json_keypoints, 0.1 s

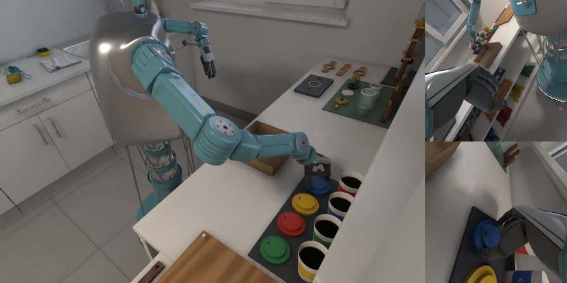R 524 -468 33, 6 -25 -97, 98 18 1, 41, tips 15 8 125, 15 85 126, 6 44 70. L 327 248 164, 0 0 -100, -18 98 0, 29, tips 15 -25 124, 21 -69 125, 4 -69 125. Base. Camera 53 -985 743, 16 76 -63, 96 -27 -7
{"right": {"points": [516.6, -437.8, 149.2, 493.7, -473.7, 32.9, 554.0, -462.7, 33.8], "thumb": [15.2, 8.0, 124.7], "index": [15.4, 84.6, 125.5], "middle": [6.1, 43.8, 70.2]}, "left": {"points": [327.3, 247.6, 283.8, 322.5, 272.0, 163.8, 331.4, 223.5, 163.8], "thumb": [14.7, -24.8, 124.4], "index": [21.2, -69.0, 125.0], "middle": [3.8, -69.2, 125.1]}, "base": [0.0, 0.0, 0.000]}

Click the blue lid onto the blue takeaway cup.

{"right": {"points": [516.6, -438.0, 150.2, 495.0, -473.6, 33.8, 553.2, -462.9, 34.8], "thumb": [15.2, 9.0, 124.7], "index": [15.4, 83.6, 125.5], "middle": [6.1, 43.8, 67.2]}, "left": {"points": [327.2, 247.7, 283.9, 322.4, 272.2, 163.9, 331.3, 223.4, 163.8], "thumb": [14.9, -24.6, 124.4], "index": [21.3, -69.0, 125.0], "middle": [3.8, -69.1, 125.1]}, "base": [0.1, -0.1, 0.000]}
